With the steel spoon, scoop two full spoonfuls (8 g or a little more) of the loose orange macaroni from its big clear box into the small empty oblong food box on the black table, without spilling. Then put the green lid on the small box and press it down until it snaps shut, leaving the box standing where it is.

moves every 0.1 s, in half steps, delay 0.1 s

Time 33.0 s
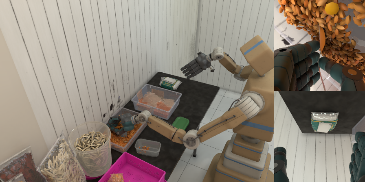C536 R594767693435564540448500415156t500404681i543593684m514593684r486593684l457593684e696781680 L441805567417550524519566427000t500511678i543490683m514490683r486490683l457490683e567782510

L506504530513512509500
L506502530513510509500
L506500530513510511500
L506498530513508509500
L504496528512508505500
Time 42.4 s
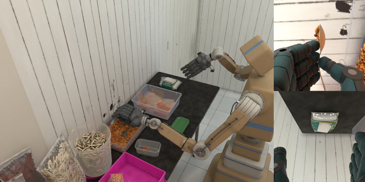C536 R594767693435564540448500415156t500404681i543593684m514593684r486593684l457593684e696781680 L452780568408497539496600498000t500511678i543490683m514490683r486490683l457490683e581795500

L522494425502506500500
L522494425500508500500
L524494424
L532496426500504500500
L538498434
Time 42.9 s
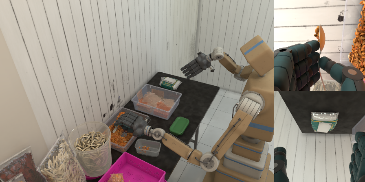C536 R593767693435564540448500415156t500404681i543593684m514593684r486593684l457593684e696781680 L458779548410498544497600498000t500511678i543490683m514490683r486490683l457490683e585792476

L546500439498498500500
L553500445498496500500
L557502445498494500500
L557504445498494500500
L557504445498494500500
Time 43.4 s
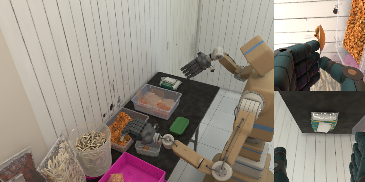C536 R593767693435564540448500415156t500404681i543593684m514593684r486593684l457593684e696781680 L471780531409500542498600497000t500511678i543490683m514490683r486490683l457490683e596785455

L557502445498494500500
L557502445498494500500
L557502445498494500500
L557502445498494502500
L555502447496494500500
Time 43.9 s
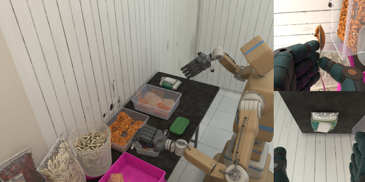C536 R593767693435564540448500415156t500404681i543593684m514593684r486593684l457593684e695781680 L486782516407501538499600495000t500511678i543490683m514490683r486490683l457490683e607773437

L543506453490494499500
L528510464484494495500
L515514475477494491500
L505516486471496490500
L504514492469496488500
